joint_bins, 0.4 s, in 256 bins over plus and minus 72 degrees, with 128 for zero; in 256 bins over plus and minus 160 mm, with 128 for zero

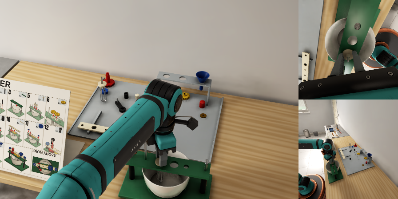R joints 9 -16 111 0 84 -135, 490 -67 990, 0 0 -100, -81 -58 0, 24. Base. Camera -219 -282 1801, 74 26 -62, 33 -94 0

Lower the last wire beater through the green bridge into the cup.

127 128 123 128 133 129 55 128 128 128
